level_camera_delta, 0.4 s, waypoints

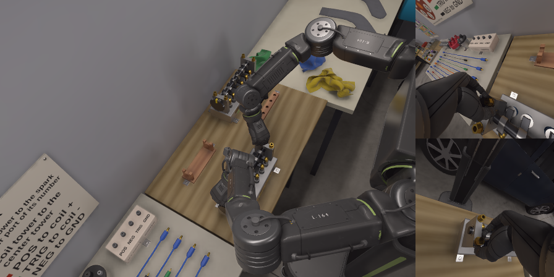R 95 946 611, -10 98 18, 51 20 -84, 15, tips 12 20 104, 12 58 105, 6 37 62, -8 34 55, -18 33 50. L -39 947 394, 19 97 12, 84 -22 49, 14, tips 13 -21 105, 13 -58 106, 6 -37 62, -8 -33 55, -18 -33 50. Base. Camera 1108, -8 83 55, 99 10 0

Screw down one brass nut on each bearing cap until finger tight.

R500499500500456500499t500499500i500500500m500500500r500500500l500500500 L500499499498456500499t500499500i499499500m500500500r500500500l500500499 B500500500
